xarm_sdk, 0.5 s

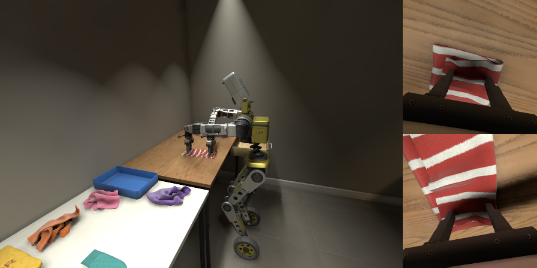R 326 -15 844, 0 0 -100, -1 -100 0, 64. L 529 -8 843, 0 0 -100, 10 -99 0, 64. Base. Camera -75 1284 1430, 33 -90 -29, -94 -34 -3
right.set_servo_cartesian([326.5, -15.2, 843.6, 179.8, -0.1, -0.4])
right.set_gripper_position(496)
left.set_servo_cartesian([528.8, -8.0, 843.2, 179.9, 0.0, 5.8])
left.set_gripper_position(493)
base.move(0.0, 0.0, 0.0)

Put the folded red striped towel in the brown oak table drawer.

right.set_servo_cartesian([326.3, -15.1, 839.6, 179.9, -0.2, -0.5])
left.set_servo_cartesian([528.7, -8.1, 838.4, 179.9, 0.0, 5.8])
base.move(-0.1, 0.0, 0.0)
